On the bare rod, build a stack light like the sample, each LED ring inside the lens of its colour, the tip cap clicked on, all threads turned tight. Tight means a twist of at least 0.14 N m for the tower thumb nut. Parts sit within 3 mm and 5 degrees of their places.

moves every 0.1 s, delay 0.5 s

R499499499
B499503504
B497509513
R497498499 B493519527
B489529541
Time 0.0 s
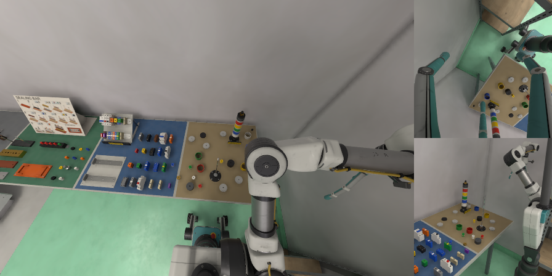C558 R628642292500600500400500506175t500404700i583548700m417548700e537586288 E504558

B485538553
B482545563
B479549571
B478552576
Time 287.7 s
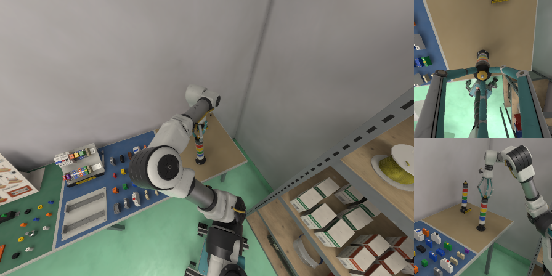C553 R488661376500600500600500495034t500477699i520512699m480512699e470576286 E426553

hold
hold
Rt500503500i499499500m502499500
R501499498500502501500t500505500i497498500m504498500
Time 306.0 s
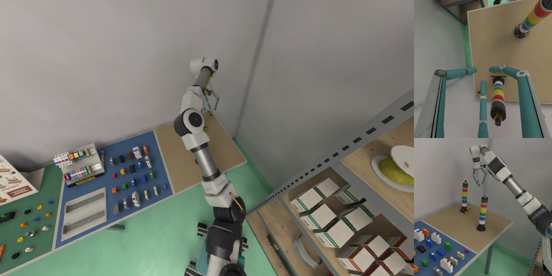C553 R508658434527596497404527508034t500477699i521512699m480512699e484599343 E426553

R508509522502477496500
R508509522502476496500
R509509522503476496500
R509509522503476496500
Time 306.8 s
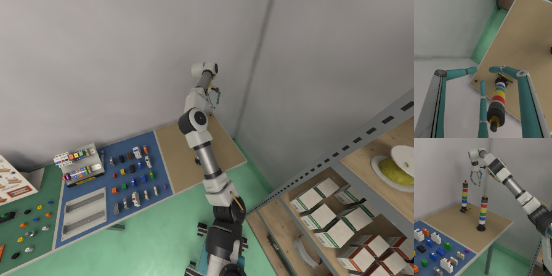C553 R514665452533593517418537456034t500477699i521512699m480512699e487601346 E426553

R509513524504477497500
R508515525504477498500
R507516526505476498500
R506518526505476499500
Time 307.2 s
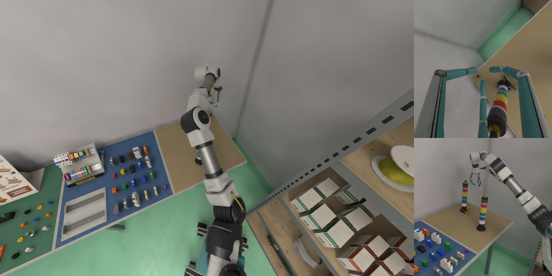C553 R517669461530591529436542436034t500477699i521512699m480512699e490600347 E426553

R505519526505476499500
R504523526505476499500
R502526526505476499500
R499529525505476499500e530528522
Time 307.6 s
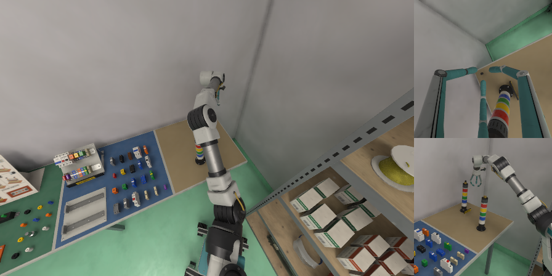C553 R519674471524588540457547423034t500477699i521512699m480512699e499598349 E426553

R495532523505476500500e525532523
R491537520505476500500e521535522
R488541517505476501500e522537521
R486545514505476501500e520542522
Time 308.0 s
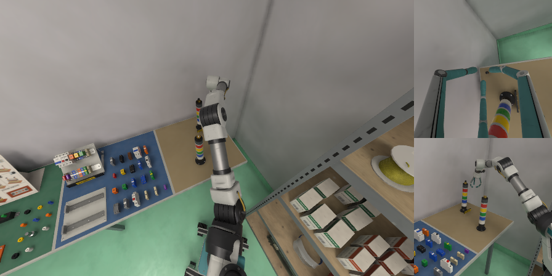C553 R519681482512586550482551416034t500477699i521512699m480512699e511601354 E426553

R485549513505476501500e520549522
R485552512505477501500
R488550511505478502500
R493541507504483502500
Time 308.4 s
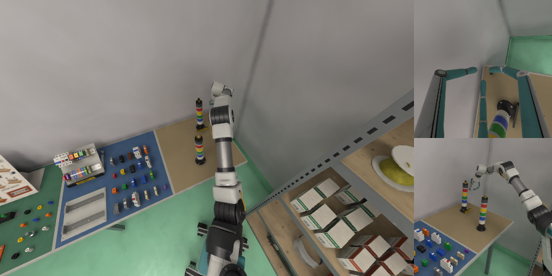C553 R515695491495583556509556418034t500477699i521512699m480512699e519610360 E426553

R497528502503488502500
R499514498502493501500
hold
hold
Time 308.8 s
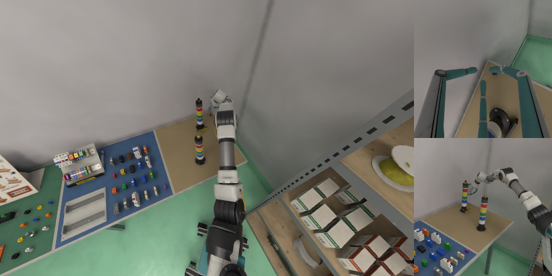C553 R510711496480580556528559425034t500477699i521512699m480512699e527625366 E426553

hold
hold
hold
hold
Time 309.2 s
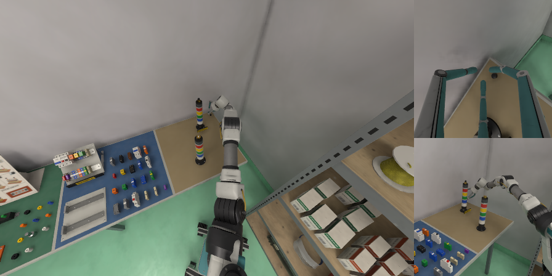C553 R507721498471578555538562431034t500477699i521512699m480512699e532634368 E426553

R502503493499500500500
R503510491
R504516491
R502518493
R501517495
R500514495
R501508495
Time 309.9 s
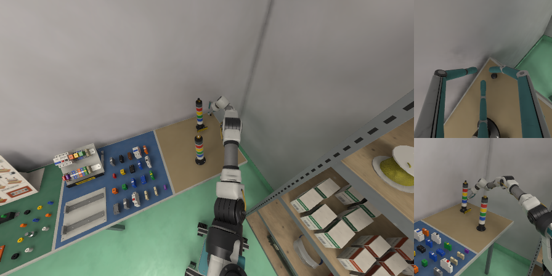C553 R508722497471579554538562431034t500477699i521512699m480512699e532635369 E426553

hold
hold
hold
Rt500505500i496497500m504497500
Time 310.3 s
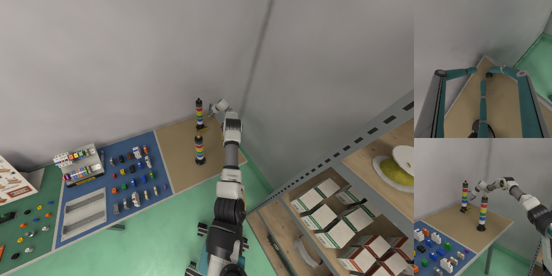C553 R508729496471579554538561431034t500477699i521512699m480512699e533639369 E426553

Rt500510500i491495500m509494500
Rt500511500i490494500m509494500
Rt500503499i495497498m505497498
Rt500504498i492496497m507496497
hold
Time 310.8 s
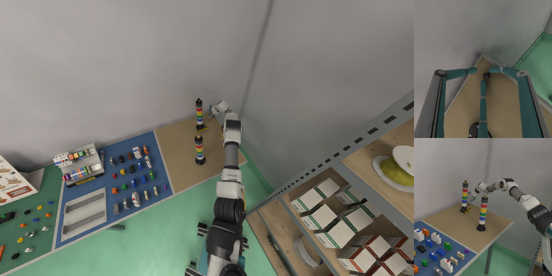C553 R508730497471579554538562431032t500478699i520511699m481512699e533639369 E426553

Rt500505499i492497498m508496498
hold
Ri492498498
Rm508499498
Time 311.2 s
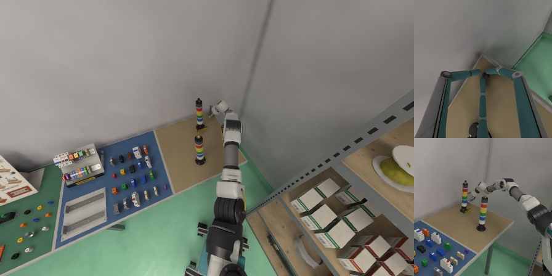C553 R508730497471579554538562431014t500487698i513506698m487506698e533639369 E426553

hold
hold
R501491495
R501480494
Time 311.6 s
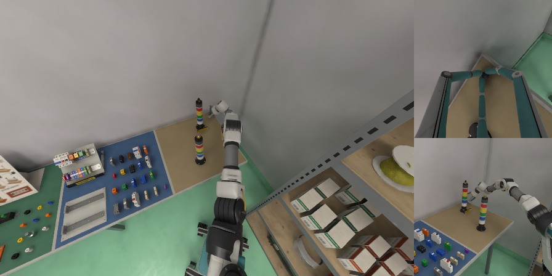C553 R508730496471579554538562431010t500492697i512505699m488503698e533639369 E426553

R500464490500499500500
R500448484499497501500e486464492
R501440477499496500500e478452488
R503437471499495500500e471449484
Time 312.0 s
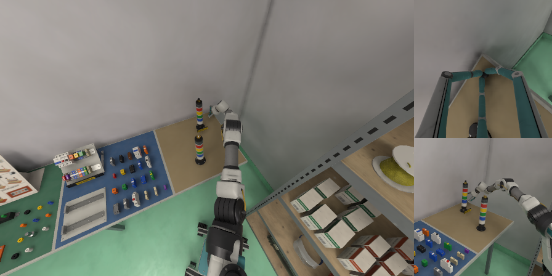C553 R508730496471579554538561431010t500492697i512504699m488504699e533639369 E426553

R503438466500494500500e469451481
R504441462500494500500e466456480
R501443459500494500500e462460477
R498447455499493500500e457467476
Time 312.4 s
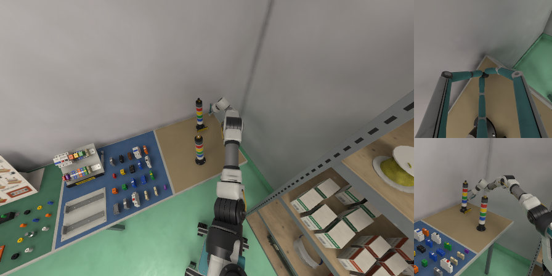C553 R508716493469579553539561431010t500492697i512504699m488504699e530625366 E426553

R494451452499493500500e452474476
R490455449499492500500e449481476
R487459447499492500500e447488476
R485461446499491500500e453489475
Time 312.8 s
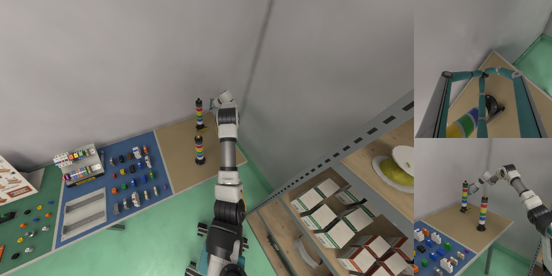C553 R509698483466579551543561434010t500492697i512504699m488504699e519605357 E426553

R483464445499491500500
R482465444500491500500
R482467443500491500500e476481466
R481469442500491500500e472488467
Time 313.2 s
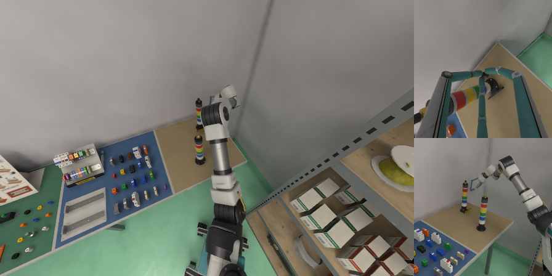C553 R506681466461579547549561438010t500492697i512504699m488504699e500594346 E426553

R480471442499492500500
R479472442499492500500
R481472441499493500500
R483474439500493500500
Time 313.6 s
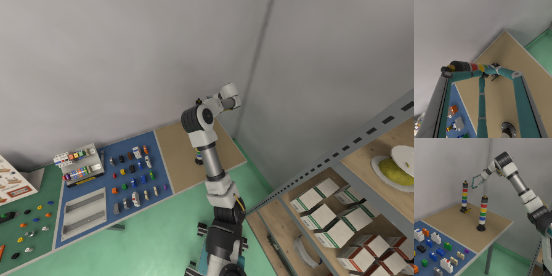C553 R500669447457579543555561443010t500492697i512504699m488504699e488586333 E426553

R483477438500494500500
R485480437500494500500e480494457
R488484435500494500500e475501459
R491490434499494500500e477502459
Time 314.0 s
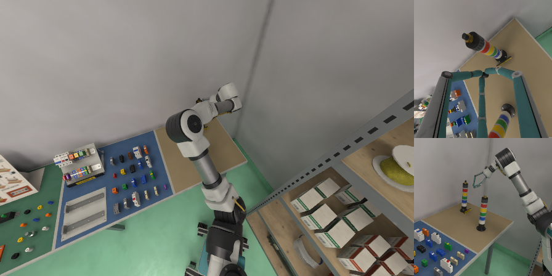C553 R492658425453579539561561449010t500492697i512504699m488504699e480581318 E426553

R494495434499495501500
R497499435499496500500
R500502443500497500500e491502464
R500503455500497500500e485509478
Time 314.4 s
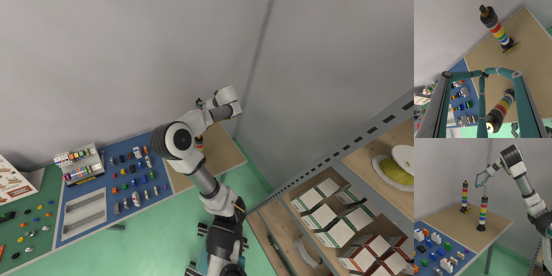C553 R487652406450579536564561453010t500492697i512504699m488504699e472577300 E426553

R500502472e485511493
R501500486
hold
hold
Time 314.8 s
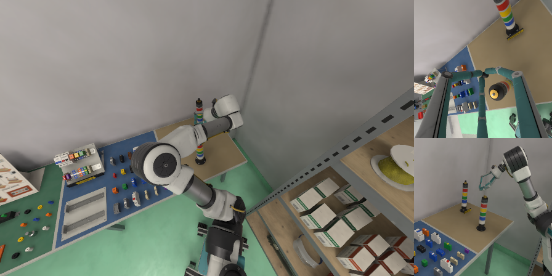C553 R484650384448579534566562457010t500492697i512504699m488504699e467578283 E426553

hold
hold
hold
hold
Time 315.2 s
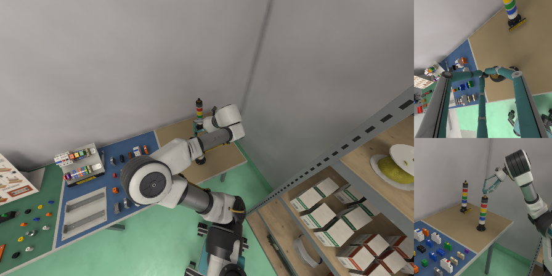C553 R484651375448579533567562458010t500492697i512504699m488504699e463580281 E426553

hold
hold
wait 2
R508501500500500498500
R514503502501500497500
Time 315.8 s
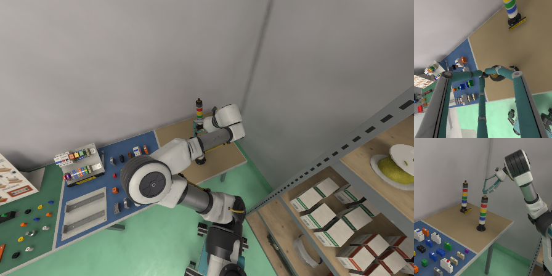C553 R484651375448579532567562458010t500492697i512504699m488504699e463580281 E426553

R513505502
R508505501
R502505499
R501505498
R501505498
R501504498
hold
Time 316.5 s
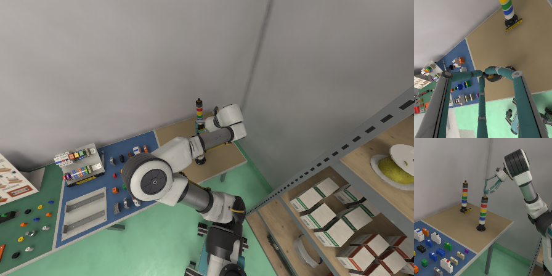C553 R488653376450580533568560459010t500492697i512504699m488504699e464580283 E426553

R501500499
hold
hold
R501498499t500499500i494499498m507500498
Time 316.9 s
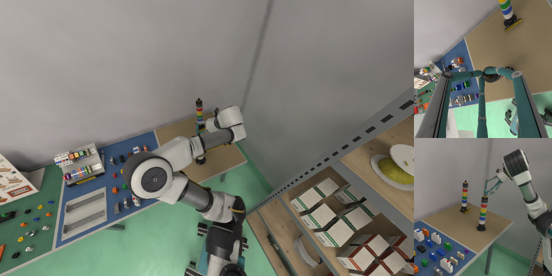C553 R488655376450580533568560459010t500492697i512504699m488503699e464580284 E426553

Rt500494501i499502499m502503499
Rt500489502i505506500m496506500
Rt500488502i507507501m494507501
R501498498m494506501
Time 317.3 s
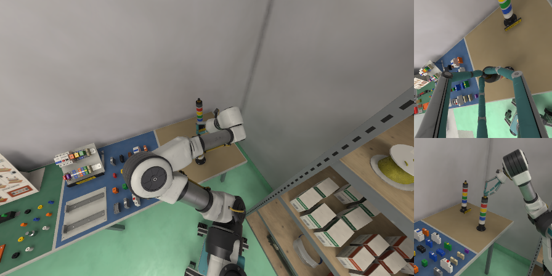C553 R488656376450580533568560459010t500492697i512504699m487503699e464580284 E426553

R501497498m497503501
R500492498499500499500m499501500
R500487499498500497500
R499486499495500492500
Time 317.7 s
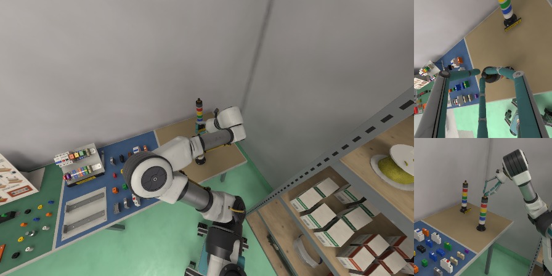C553 R488656376450580533568560459024t500481699i516509699m484509699e464580284 E426553

R498488500493500488500
R497492501490500484500
R497495501488500482500
R497496501487500481500
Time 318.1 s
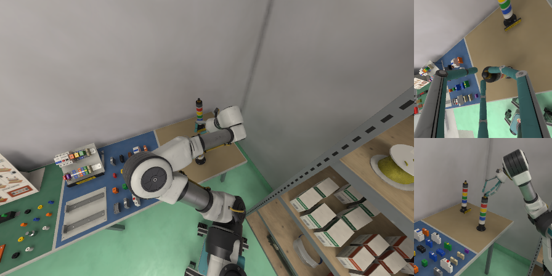C553 R488653376451581532569558458031t500478699i519511699m481511699e463580283 E426553

R497497501487500481500
R497496501488500482500
R497497501489500483500
R498498501491500486500
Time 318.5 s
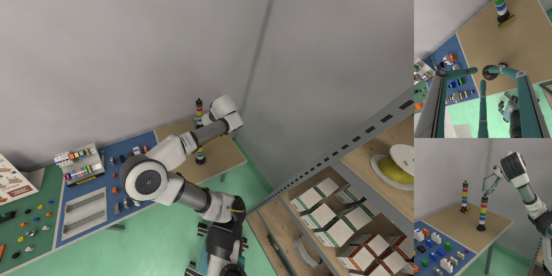C553 R488652376468592521579538452031t500478699i519511699m481511699e458585284 E426553

R499498500493500490500
R500498499496500494500
hold
hold
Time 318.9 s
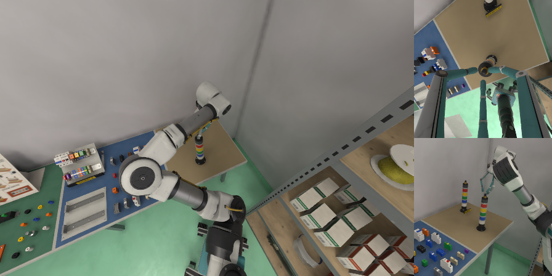C553 R488651376487599509584516448031t500478699i519511699m481511699e453591289 E426553

hold
Rt500503500i498499500m502498500
R501499499t500505500i496498500m504497500
Rt500505500
